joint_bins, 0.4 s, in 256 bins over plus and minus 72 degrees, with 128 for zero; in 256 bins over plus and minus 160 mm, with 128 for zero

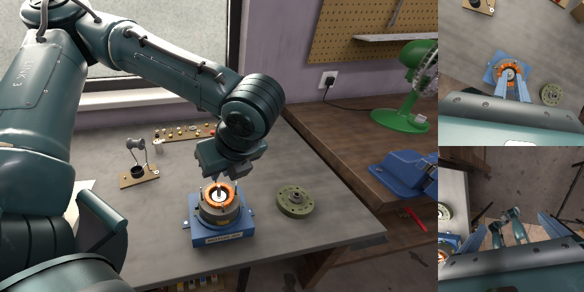R joints 109 65 -84 122 -71 105 -98, 351 -261 233, 1 0 -100, -37 -93 0, 110. L joints 122 42 -109 134 95 -97 -34, 345 207 181, 22 36 -91, 86 -50 0, 16. Torso joints 384. Base. Camera 101 48 475, 66 44 -61, 55 -83 0

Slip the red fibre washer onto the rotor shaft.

128 128 128 127 128 128 127 255 128 127 128 127 128 128 128 37 128 133 124 127
